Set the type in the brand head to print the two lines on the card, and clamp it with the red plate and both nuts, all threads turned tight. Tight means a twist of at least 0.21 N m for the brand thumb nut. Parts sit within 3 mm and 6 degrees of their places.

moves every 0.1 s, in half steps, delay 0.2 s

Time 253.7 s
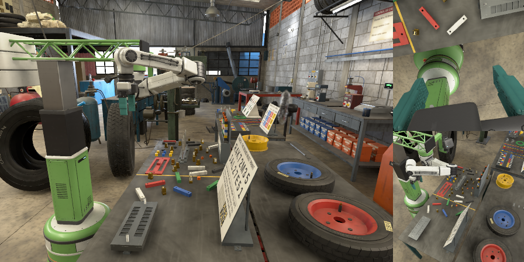C514 R425539505500600500495500400094e498496540

hold
hold
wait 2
R509508509500514500460e508498521
R521518521500530500460e516502541
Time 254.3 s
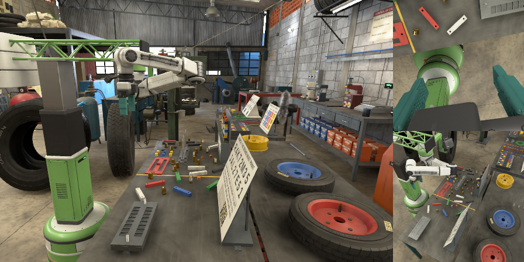C514 R425539505500600500494500400094e498496540

R541530538500548500460e527528563
R557542552500562500500e534542592
R575552566500568500500e534552628
R585556574502566499460e526550657
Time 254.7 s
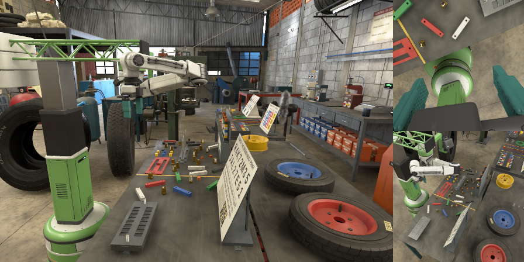C514 R434545512499600500462500407086e504501554

R590556578502564499460e510546678
R592552582501564497464e490562679
R589550585499564498500e470586673
R585548585502562499500e451582667
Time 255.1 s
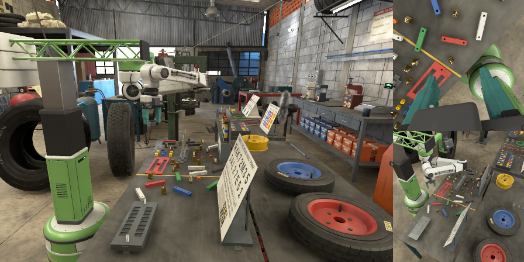C514 R453557529500600500423500436050e506513590

R575544588502558499500e429534662
R566542592502558499500e412514660
R556542600501558497500e397530640
R549546603501560497500e385548624
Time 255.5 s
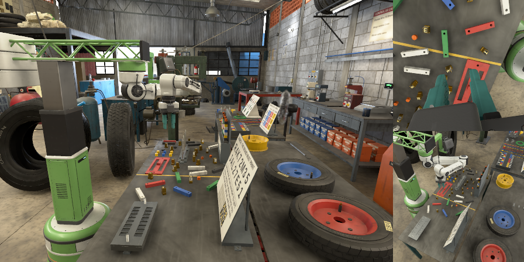C514 R469567548499600500403499475032e491524626

R543546606502562499500e375530613
R539546606502564499500e371516600
R538548604502564499500e374520580
R538550599500566500500e386508558
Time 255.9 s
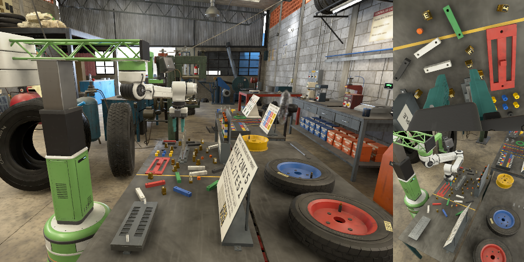C514 R479578570500600500402500520032e465532651

R540552599500568500500e398492546
R540554599501572497500e409494534
R539558597501574497500e421500526
R538566591500570500500e441508516
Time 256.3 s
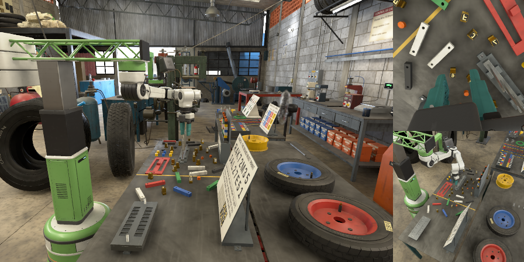C514 R487589592500600500424500564032e442532661

R536574582500564500500
R532582569502556499500
R527584556502548499500
R520580541499538498500
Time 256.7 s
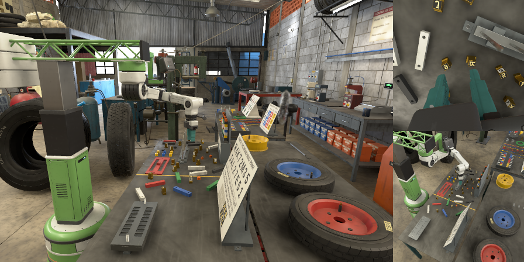C514 R495605610500600500461500592032e433536663

R515570530499526498500e501512497
R509550518502516499500
R506530508502508499500
R501514502
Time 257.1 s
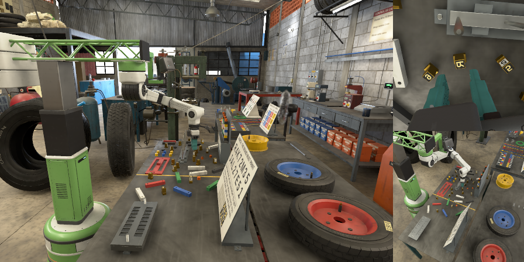C514 R498620617500600500482500598032e433539662

hold
hold
hold
hold
hold
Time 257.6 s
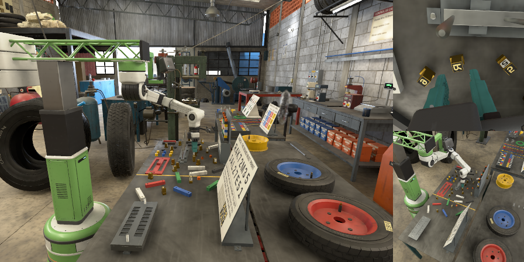C514 R498622617500600500483500598032e433540662

R501498497
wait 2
R500498500
hold
R500506500
R500530500
R500546500500498500500
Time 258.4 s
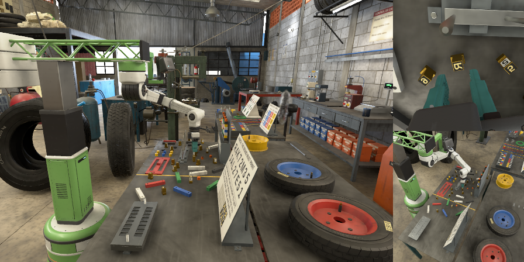C514 R498622617500600500483500598032e433541662

R498538501
R497526499
R500526500
R500528500500500500468
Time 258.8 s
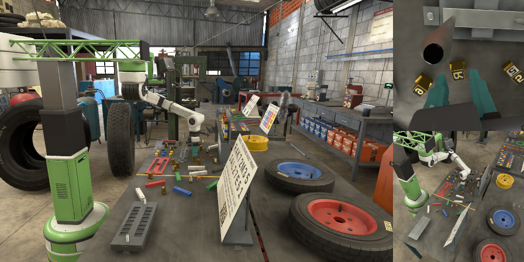C514 R498630617500600500482500598032e433545661

R500520500
R500510500
hold
hold
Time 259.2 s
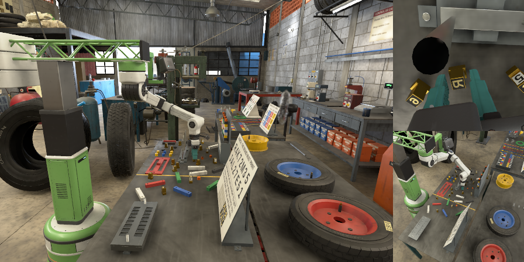C514 R498635617500600500482500598032e433548660

hold
hold
hold
hold
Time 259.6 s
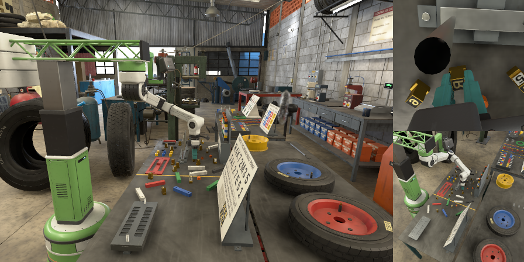C514 R498635617500600500482500598017e433548660

R500488500
R499472498
R497452490500496500500
R493442477500492500500
R488450448500488500500
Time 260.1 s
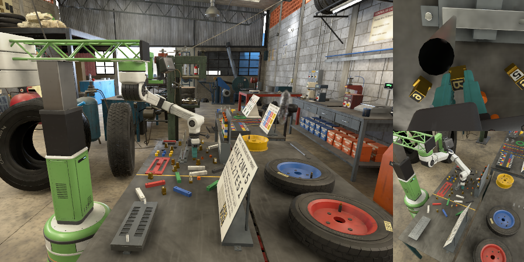C514 R498629616500600500480500598017e433545661

R481466420500484500500
R475482394500480500500
R468490377498478501500
R467492369498476501500
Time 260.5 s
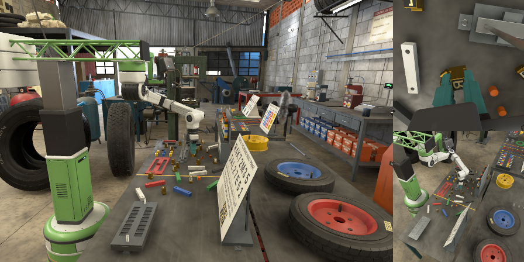C514 R494621600501600500469500595017e439546659

R467492369500474500500
R468492368500474500500
R468492368500474500500
R468494373500474500500
